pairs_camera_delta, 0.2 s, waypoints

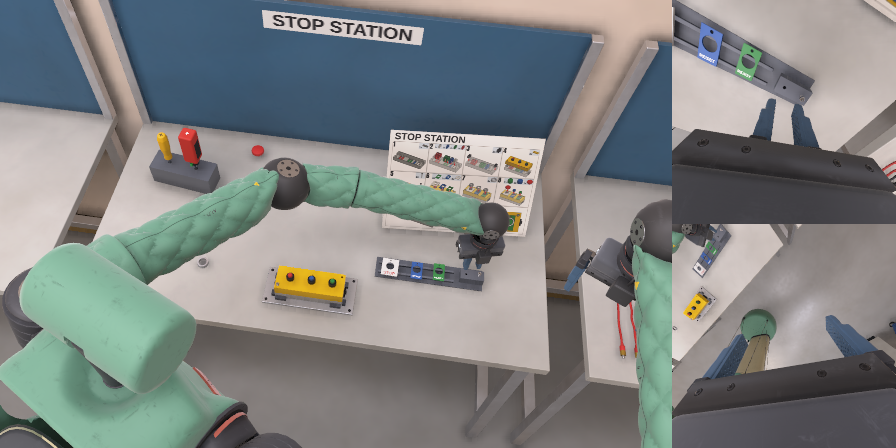R 428 125 971, -2 55 84, 80 51 -31, 110. L 364 107 1637, -2 55 83, 99 -8 8, 24. Base. Camera 1525, 2 -54 -84

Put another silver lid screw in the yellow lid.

R: position x=+1 y=+1 z=+0 | L: position x=+29 y=+8 z=+16 rotation rx=+0.3 ry=+3.1 rz=+4.0 | base forward=+0 left=+0 turn_left=+0.0
